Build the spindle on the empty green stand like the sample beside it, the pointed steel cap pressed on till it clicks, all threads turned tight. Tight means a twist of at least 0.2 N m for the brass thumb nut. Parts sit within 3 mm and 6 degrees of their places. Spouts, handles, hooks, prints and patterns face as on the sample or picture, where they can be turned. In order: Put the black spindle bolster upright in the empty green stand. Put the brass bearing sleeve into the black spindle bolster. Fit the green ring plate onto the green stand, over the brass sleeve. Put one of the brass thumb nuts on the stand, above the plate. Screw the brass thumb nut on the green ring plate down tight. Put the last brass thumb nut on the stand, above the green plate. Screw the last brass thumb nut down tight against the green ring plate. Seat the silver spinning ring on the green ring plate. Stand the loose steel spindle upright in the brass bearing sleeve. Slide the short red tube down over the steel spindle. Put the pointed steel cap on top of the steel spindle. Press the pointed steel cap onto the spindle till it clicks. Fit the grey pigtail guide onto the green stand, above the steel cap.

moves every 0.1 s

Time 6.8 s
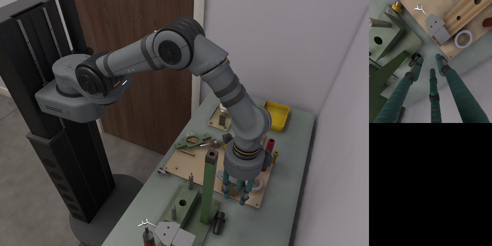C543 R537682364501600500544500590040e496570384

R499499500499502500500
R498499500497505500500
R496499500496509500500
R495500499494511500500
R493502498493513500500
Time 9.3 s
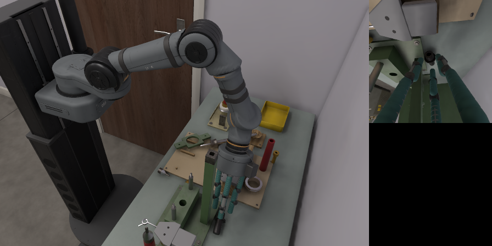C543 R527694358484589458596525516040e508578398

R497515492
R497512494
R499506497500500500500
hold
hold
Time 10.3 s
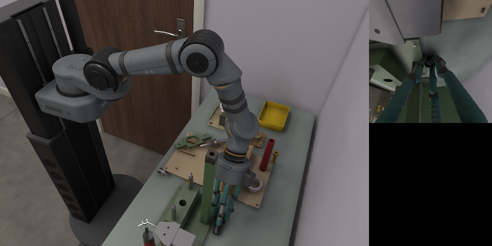C543 R526699355484589458596525516030e509582396

hold
hold
R500500500500500500490
R500498500
R500494500
R501487498500501500500
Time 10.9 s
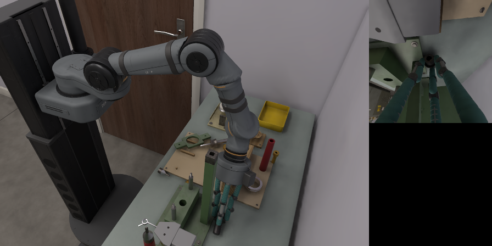C543 R526698355484589458596525516030e508581396

R503481496500502500500
R509477490500504500500
R514477483500506500500
R514484475500508501500
R511493469499509500500
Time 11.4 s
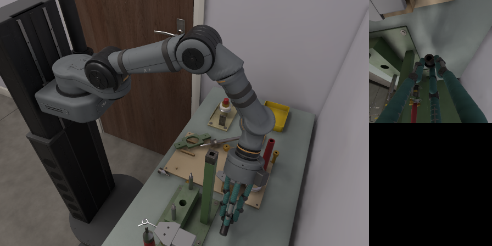C543 R531688348479589460596526507029e507580393

R501505470499509500500
R492513475499509500500
R486518484498508499500
R484518492499506499500
R490511497
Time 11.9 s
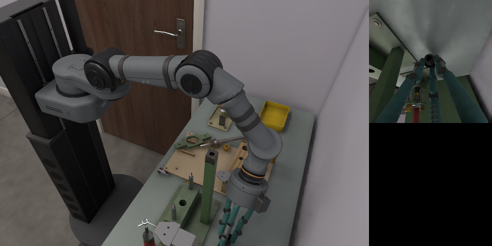C543 R527695337473589463596525491029e507589385

R497503499500501500500
hold
R500499501
hold
R500500500
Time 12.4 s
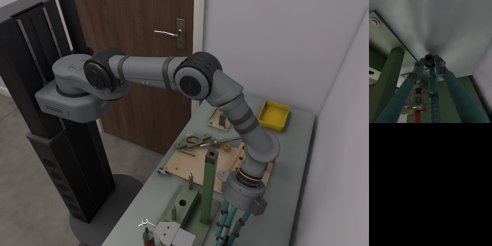C543 R526695337473589463596525490029e506590384

R500502500
R500503500
R500505500
R500506500
R500507501
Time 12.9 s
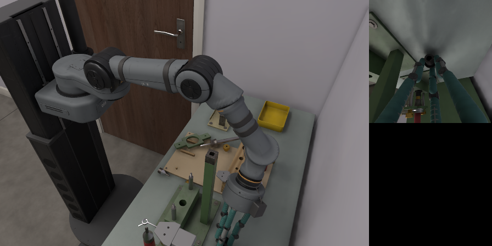C543 R526698337473589463596525490029e507592384

R500506501
hold
R500501500500500500510
hold
hold
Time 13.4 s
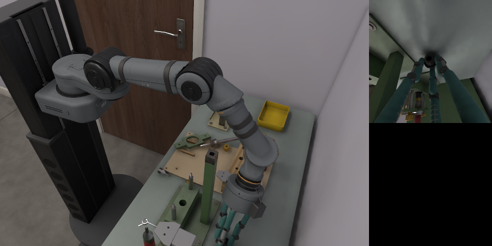C543 R526700337473589463596525490037e507593384

hold
hold
hold
R501495502
R502491504
R504488505500502500500
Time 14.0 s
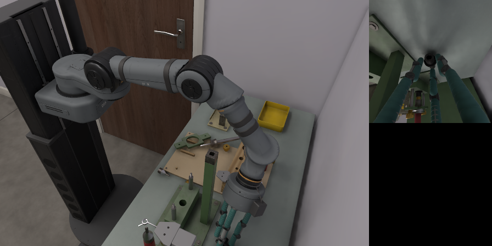C543 R526698338473589463596525490040e507592385

R504487506501505499500
R504488505501508498500
R503490504501512497500
R502494504502515496500
R501497503502517496500
